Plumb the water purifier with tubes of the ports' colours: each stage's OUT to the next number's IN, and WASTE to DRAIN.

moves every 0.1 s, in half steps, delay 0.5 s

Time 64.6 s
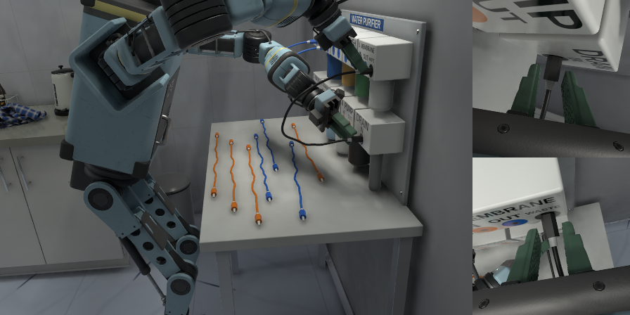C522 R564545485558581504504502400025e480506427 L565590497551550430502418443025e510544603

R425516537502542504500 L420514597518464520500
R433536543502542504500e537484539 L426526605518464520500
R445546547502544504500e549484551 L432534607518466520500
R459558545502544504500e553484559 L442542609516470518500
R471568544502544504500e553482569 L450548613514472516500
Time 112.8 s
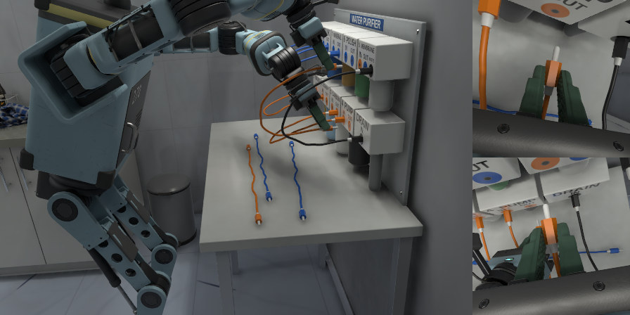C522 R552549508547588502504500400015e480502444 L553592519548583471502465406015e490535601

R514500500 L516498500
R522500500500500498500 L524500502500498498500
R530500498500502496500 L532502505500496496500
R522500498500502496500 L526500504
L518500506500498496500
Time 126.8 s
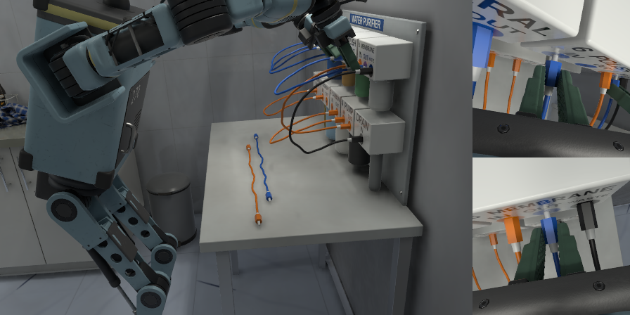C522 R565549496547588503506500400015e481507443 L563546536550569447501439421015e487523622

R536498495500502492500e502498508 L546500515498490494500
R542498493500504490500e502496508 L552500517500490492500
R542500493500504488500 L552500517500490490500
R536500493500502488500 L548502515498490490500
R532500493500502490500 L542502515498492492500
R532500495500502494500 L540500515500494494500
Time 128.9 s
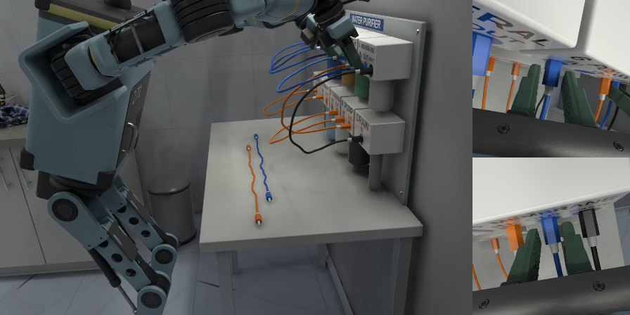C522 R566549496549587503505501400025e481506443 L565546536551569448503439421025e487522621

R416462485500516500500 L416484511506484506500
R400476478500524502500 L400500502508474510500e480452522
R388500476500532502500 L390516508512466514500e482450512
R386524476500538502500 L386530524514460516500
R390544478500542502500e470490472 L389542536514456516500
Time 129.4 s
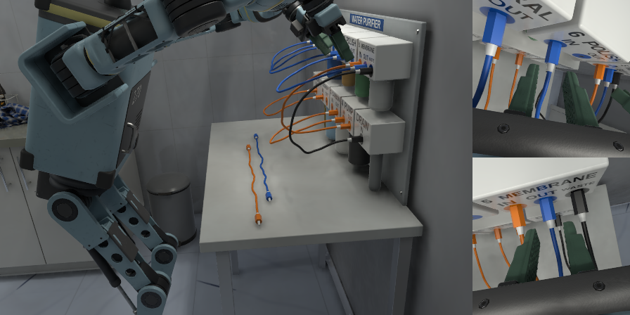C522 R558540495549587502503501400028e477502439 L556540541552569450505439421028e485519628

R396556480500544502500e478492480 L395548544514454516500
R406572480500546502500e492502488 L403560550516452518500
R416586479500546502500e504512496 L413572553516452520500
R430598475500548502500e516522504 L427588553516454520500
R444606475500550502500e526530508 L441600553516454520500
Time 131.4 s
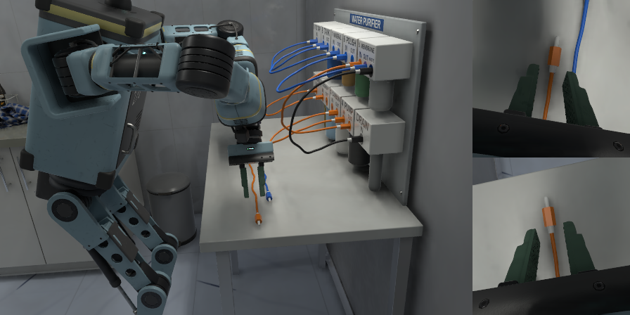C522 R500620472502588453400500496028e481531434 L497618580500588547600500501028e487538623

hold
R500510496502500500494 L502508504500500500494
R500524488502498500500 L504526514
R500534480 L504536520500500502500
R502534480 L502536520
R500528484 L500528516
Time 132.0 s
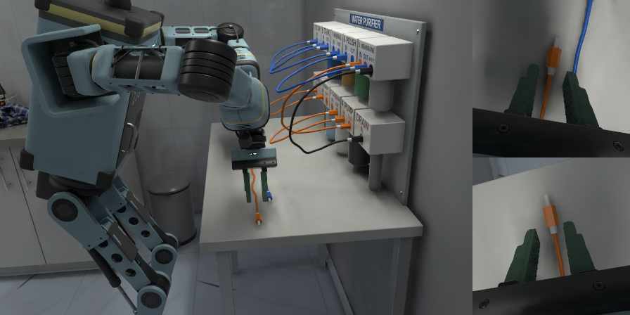C522 R500621472501588453400500497028e481531434 L497619580499588547600500503028e487539623

R500520488 L498522512
R500512494 L500512506
R500506498 L500506502
Re496510496
R500502500
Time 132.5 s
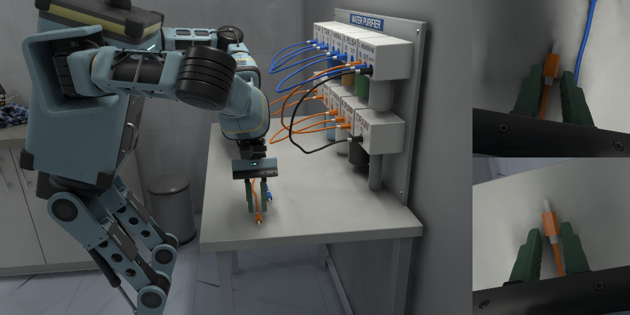C522 R500627469501588453400500497022e481535433 L498625584498588547600500503022e486542625

L502500500
hold
R500502498500500500478 L500500500500500500478
hold
hold
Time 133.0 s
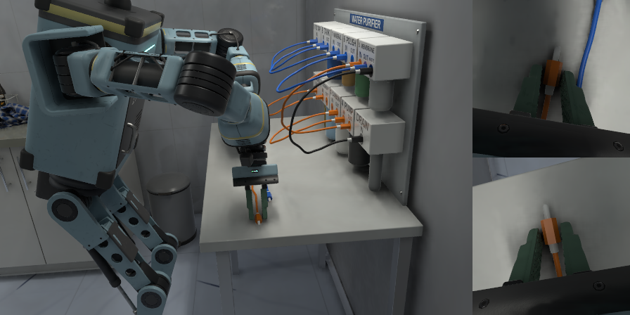C522 R500630467501588453400500497022e480537432 L497629585498588547600500503022e486544626

hold
R500494500 L500492500
R498478500 L498476498
R496458502 L498458498
R494444504 L496446498
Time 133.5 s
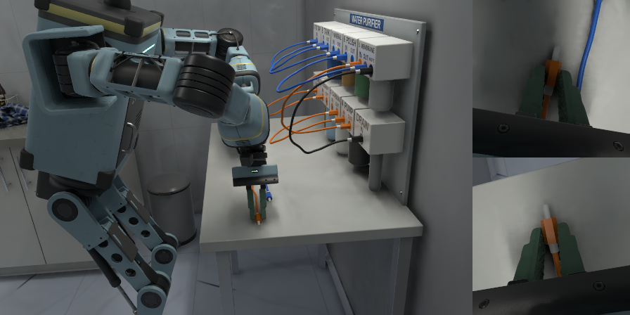C522 R500630467501588453400500496016e480538432 L498629585498588547600500503015e486544626

R494448504 L494448498
R496462502 L496460498
R498478500 L498478498
R500490500 L500492498
L500498500
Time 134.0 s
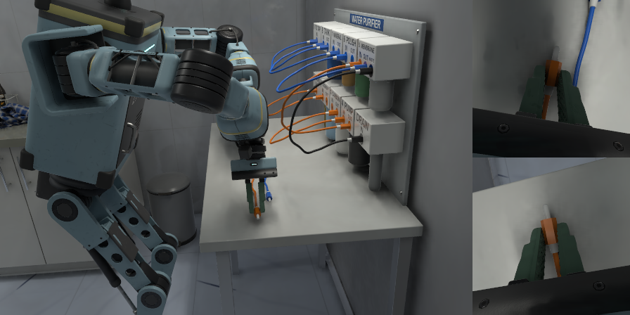C522 R500624467502589454400500496015e479535430 L497622585499588547600500503015e486541627

hold
hold
hold
R498502508502492496500 L496472490496506496500
R496500518506482494500 L490444482492512492500
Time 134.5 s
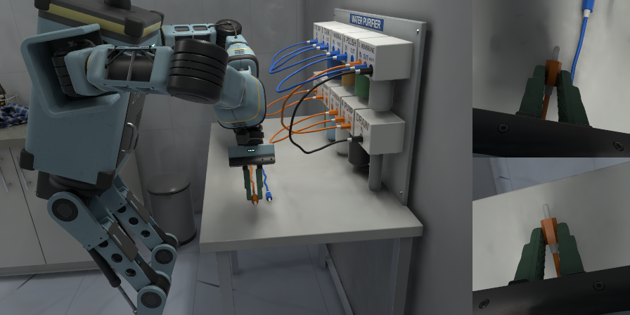C522 R499617467501588453400500497015e478530428 L496615585498588547600500503015e485536628

R495486540510470490500 L492426482488522488500
R499472566514462486500e508476514 L496428488486530486500
R505458590514458486500 L506444498484534484500
R510446604514458486500 L516466508482536482500e471470556
R514440612516460486500 L522482514480536482500e463482563
R516440612514460486500 L522492514480536482500
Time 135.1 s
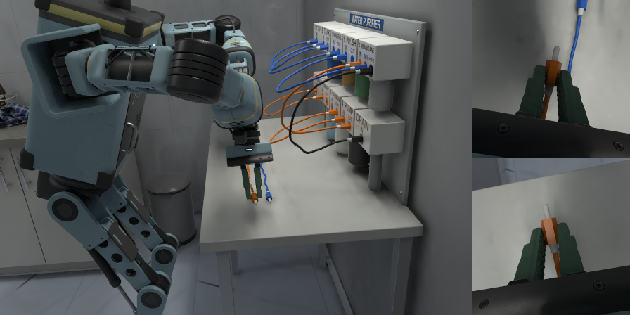C522 R498617470508590456401503488015e477530428 L495607582505590543600496496015e485533629

R520442612514460486500 L524496510480536480500
R524446612514458486500 L528500506480538480500
R530448613514458486500 L532506503480540480500
R534450613514460486500e513478546 L532510499480540478500
R538454611516460486500e509480542 L534514493478540478500
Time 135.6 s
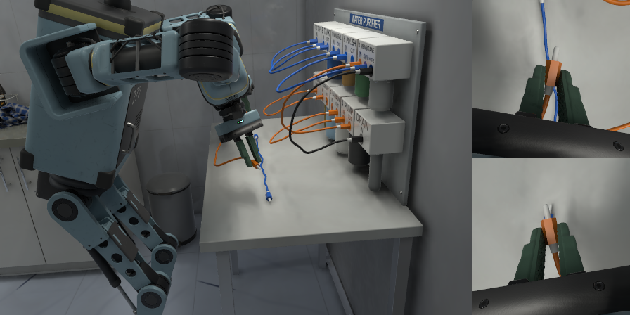C522 R501603496533591477414520453015e482523436 L498596583532592522591477467015e478523642

R542460607514460486500 L536516489478542478500
R548466601514462486500 L542512489478542478500
R550478595514464488500 L546510493480540480500
R557486587512466488500 L554502497482536482500
R563496579512468490500 L560496499482532484500
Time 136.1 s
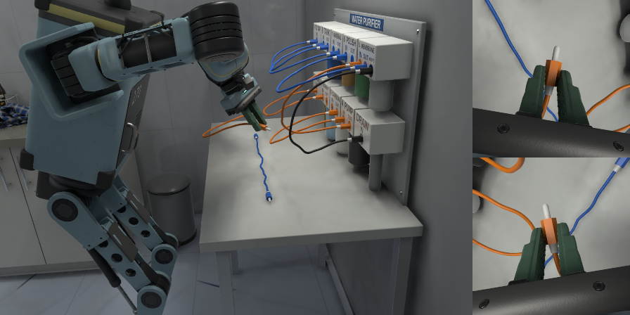C522 R508589527549587505441537428015e486517449 L507598584552585490568452444015e465528660

R569508567510472490500 L566490503484530486500
R569516555510476492500e510528530 L568482505486526486500
R565524543508480494500e508526526 L568478507488522488500
R563526533506482494500 L564478507490518492500
R564526531506484494500 L568472511492516490500
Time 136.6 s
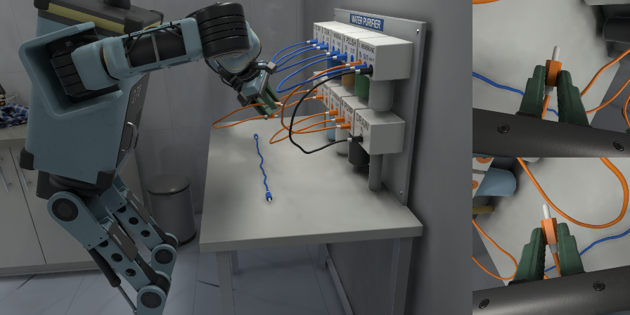C522 R521582553552579533473551419015e489517459 L520600582557569456534431436015e455533669

R562528531506486494500 L568472513492514490500e547438439
R556526531506486494500e503528536 L560476511494514494500e533474457
R546522527504488496500 L546484509494512496500
R530504514 L528486504496508496500
R508512502500498500500 L506504500
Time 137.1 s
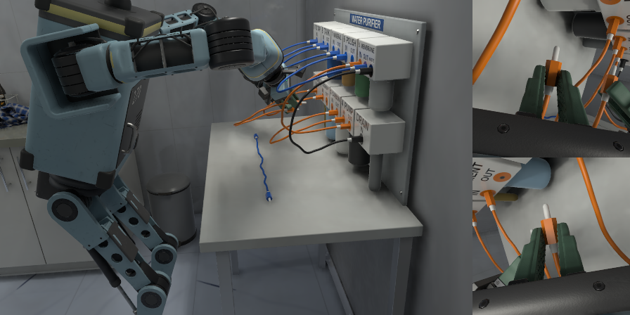C522 R539587567548573549493559419015e491524467 L538594584553557437511421439015e461522663

hold
hold
hold
hold
hold
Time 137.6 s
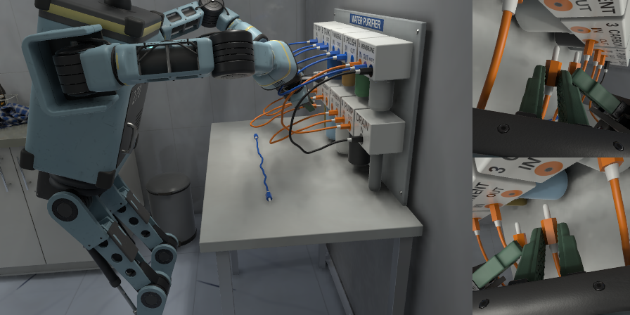C522 R550592573545569556503562421015e492531476 L550590586549551429501418442015e470514652

R500502500
hold
hold
hold
R514504492 L524506506500498500500
R528508486 L546512513
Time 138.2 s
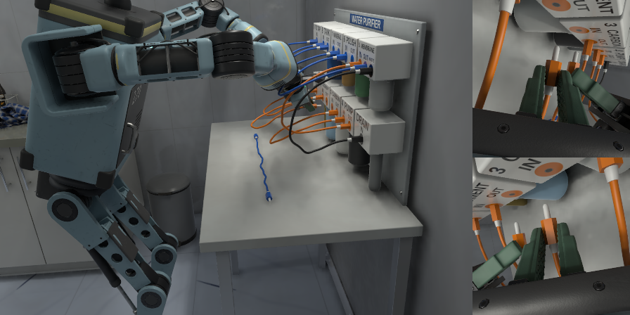C522 R550592573545569556503562421015e492531476 L550590586549550429501418443015e470514652

R534506489 L544512509500498500500
R528500496 L532504503
R518498500 L520498500
R516500500 L516500502
R526500498500502498500 L524500502500496498500
R534500497500504496500 L532498503500496496500
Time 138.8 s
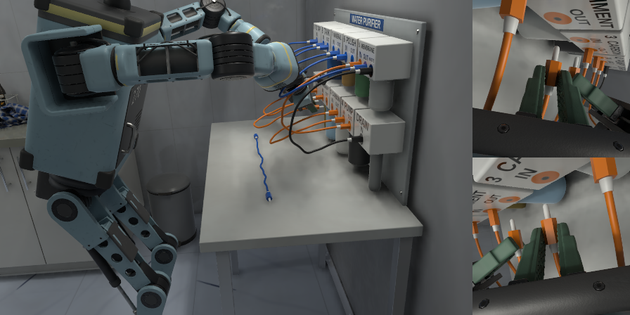C522 R553593572545569556503562421015e492533476 L555591587549550429501418443015e472515650

R526498496 L524498502500496498500
hold
R512498496
hold
hold
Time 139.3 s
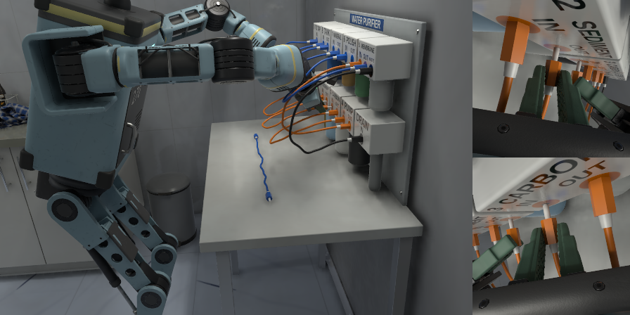C522 R559594571546569556503562421015e492535479 L561591588551550430501418443015e475518646

hold
R528496490500506496500 L526494506502494496500
R544494487502510492500 L540492509502492492500
R554494485502510490500 L548490511500490490500
R556494483500510490500 L554488511500486490500
R556494483500512490500 L550490509
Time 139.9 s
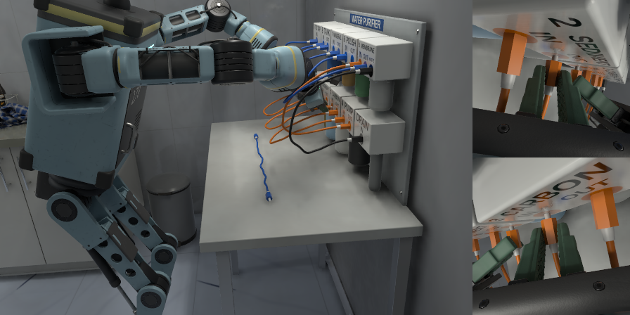C522 R561594571546569556503561421015e492536480 L563591588551550430502418443015e476518644

L546490509500488490500
R552496485 L544490509500490492500
R550494485502508492500 L542490509500492494500
hold
R550494485
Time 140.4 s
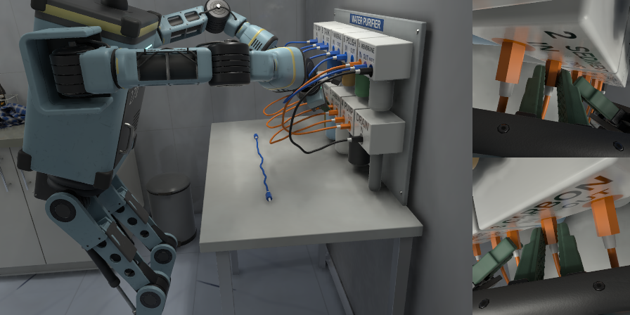C522 R563594571548568555503562421015e491538482 L564591588553549431502418442015e477520643

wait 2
R524498492500504496500 L522496504500496496500
R502500500500500500500 L502500500500500500500
R498500502 L498500500
R498500500500500500510 L500500498498500500510
R500500500
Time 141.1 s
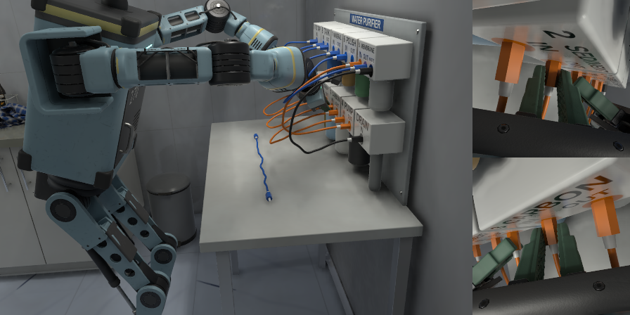C522 R563594571549568555502562421015e491538482 L565591588554550432502419442015e477519643

hold
hold
R496496498 L496496504
R482482488 L482486518
R466466473500502500500 L467476535
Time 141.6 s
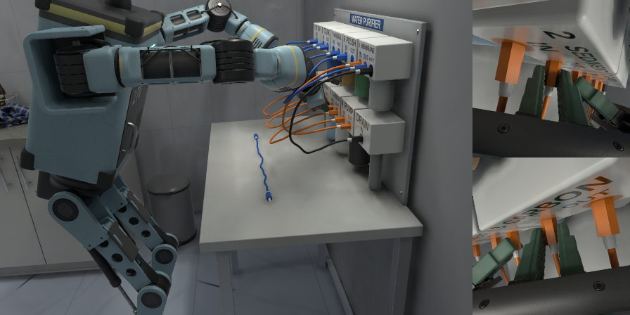C522 R563594571548568555502561421021e492536481 L565591588553550431502418442022e476518645

R447462467498506502500 L461472549500498498500
R429468467496512504503 L467474559498494494503
R412478471494522508500e493448460 L477482572498490492500
R400484472492528510500 L487486580496488490500
R388488472488534512500 L491490588496484486500
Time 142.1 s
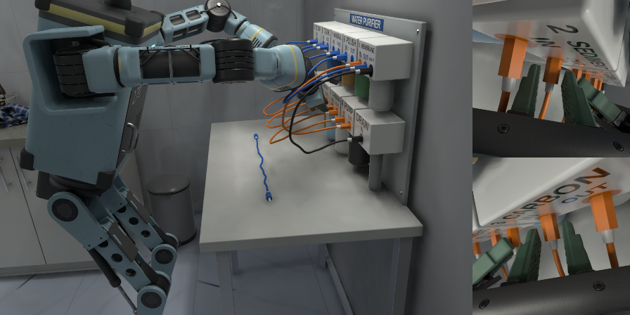C522 R561593571548568555502561421025e492535479 L563590590553549431502418443025e475518647

R380492470486538514500 L489492592498480486500
R381494464486540516500e494460514 L480494594502470494500
R387496454488540516500 L469494590506460502500
R409498451488534512500 L459500577510452510500
R433500451488528510500 L451504561512450516500
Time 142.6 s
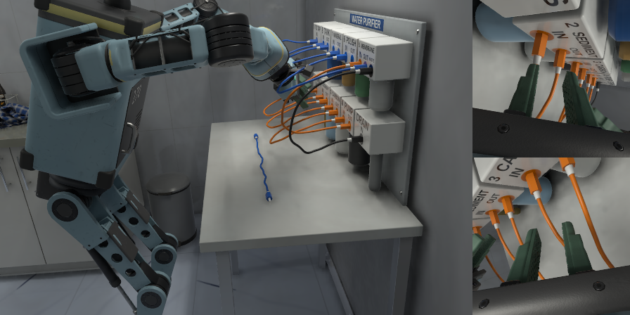C522 R541585562552573544488558419026e491521466 L555584607561545435501417444028e462516661

R451502453490524510500 L447506547512450520500e429544531
R463502455494520510500 L445508539514452524500e448536521
R471504458494518508500 L441510535514452526500e470524510
R477504456494516506500 L440508527514452526500e484512506
R477510450492518508500 L436512521510452528500
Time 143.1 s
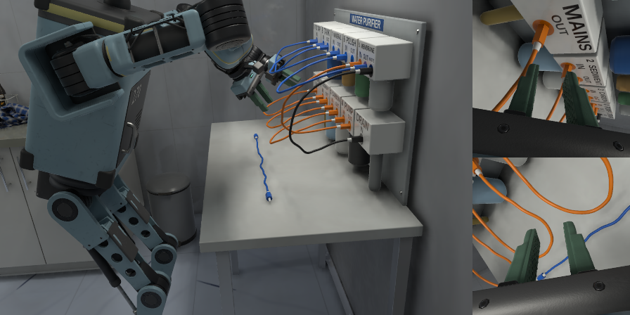C522 R512583551553583517454546423028e489513468 L548583631579545458517419443028e441522676

R475518444492522510500 L428520511508452530500
R473526436490528510500 L420526497504454530500
R471536424488534512500e500512480 L412536479499456532500
R469550413486540514500e500518476 L407546454489462534500e540492487
R471560408486546516500e500530472 L407554430481470532500
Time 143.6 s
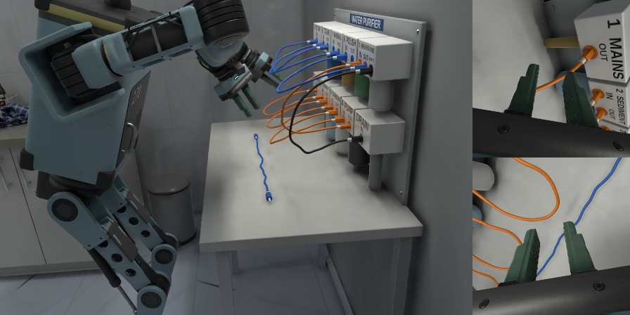C522 R502584539549587502438537431028e488511465 L532586641575566500557434451028e429530681

R477568410484546516500e502540472 L415560415478476528500
R487578416484546518500e502550474 L427568407480480528500
R509582430486546518500e504556482 L459572407493482532500
R535578449486542514500 L493568416509486534500
R554568475490532512500 L529562438525490534500
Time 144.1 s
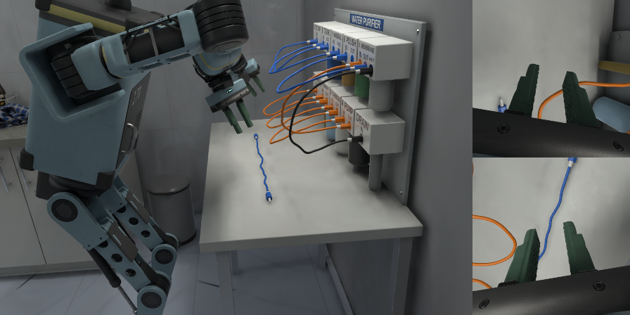C522 R495592520537591481417523448028e488514459 L509594637548584525588456481028e434529680

R568546499494520506500 L555542461536494529500
R558532511496510504500 L552530477532498523500
R540524511498506502500 L538520485524498516500
R522510506 L520510492
L506502498504500502500
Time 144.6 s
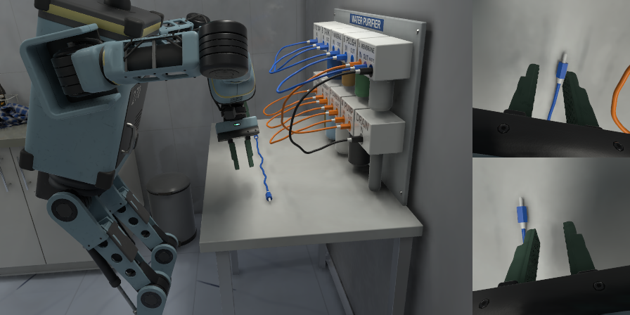C522 R495613499510590457401504486028e489527454 L495612614518595524598481502028e458531667

hold
L500500500
hold
hold
hold
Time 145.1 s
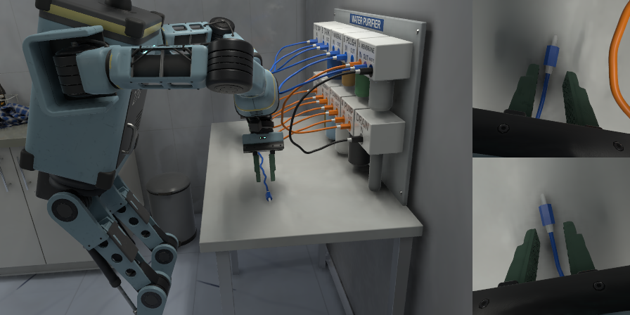C522 R507622500501588453400500497028e491535460 L506619607498589546600500503028e478535644

R502498500
hold
hold
hold
R502516490500498500494 L500518512500500500494
R504532480 L498536520
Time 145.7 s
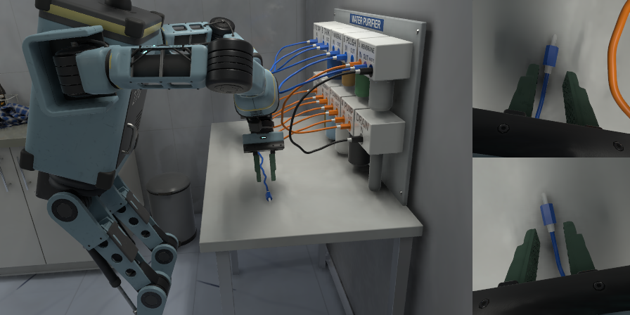C522 R508621500502588453400500497028e491534460 L506619607498588547600500503028e479535644

R502538478 L496542522
R502534480 L500532518
R500526486 L500524514
R500516490 L500516510e500502498
R500508496 L500510506
R500504498
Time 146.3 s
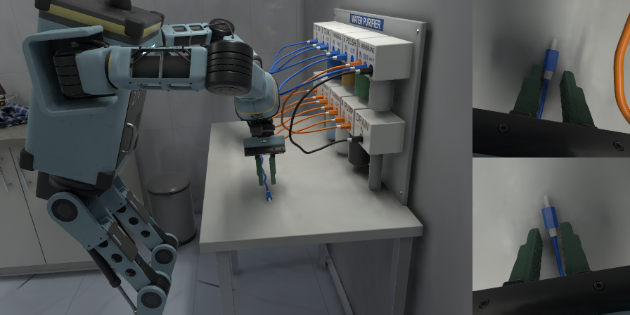C522 R508625498502588453400500496022e490536459 L506623610498588547600500503022e478537644

hold
R500502500500500502478 L498502500500500500478
hold
L500502500
hold
